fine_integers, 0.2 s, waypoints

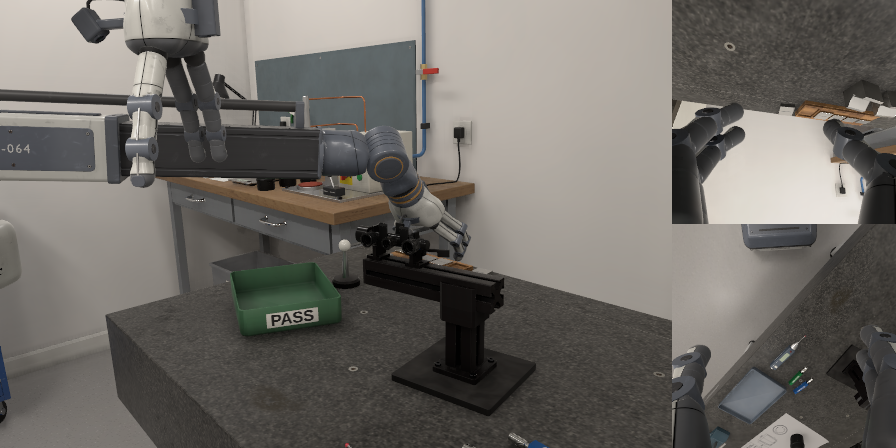R 518 14 351, 0 0 -100, 0 100 0, 126, tips 0 -75 146, 12 74 147, -12 74 147. L 773 507 124, 35 57 -74, -85 52 1, 70, tips 0 44 146, 12 -43 147, -12 -43 147. Camera 721 -466 404, -13 96 -24, 99 12 -4
51763,1421,35108,6,-31398,16,12610,0,-7487,14559,1151,7361,14675,-1152,7361,14675,77294,50660,12359,-12020,21525,4667,6951,0,4374,14563,1152,-4287,14675,-1151,-4288,14675

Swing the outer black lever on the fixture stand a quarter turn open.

51757,1418,35109,7,-31410,8,12610,0,-7487,14559,1151,7360,14675,-1151,7360,14675,76643,51030,12371,-12390,21312,4829,7032,0,4403,14564,1151,-4343,14674,-1151,-4343,14674
